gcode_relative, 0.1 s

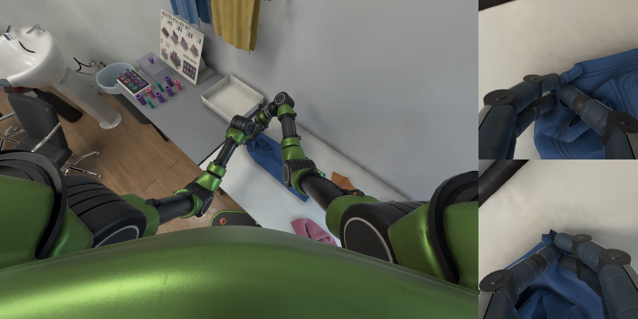R 637 -79 823, 10 14 -99, 32 -94 -10, 0, tips 0 -7 145, 12 5 148, -12 6 145. L 554 -18 822, 10 14 -99, 51 -86 -7, 0, tips 0 9 145, 12 -6 147, -12 -7 147. Base. Head 3 66. Camera 94 2 1600, 40 2 -91, 5 -100 0

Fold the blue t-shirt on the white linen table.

T1 G91 G1 X-2.6 Y-3.7 Z9.3 A2.5 B-1.9 C-0.3 S0.0
T2 G91 G1 X-1.7 Y-3.8 Z8.8 A2.5 B-1.7 C-0.4 S0.3
